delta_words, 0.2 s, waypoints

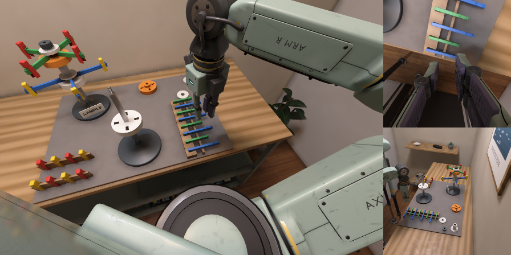R 34 338 305, 0 100 0, 85 0 53, 24. Base. Camera 538, 0 81 59, 100 0 0

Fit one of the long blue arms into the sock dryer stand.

R left 6 down 18 away 7 cw 23 B500500500
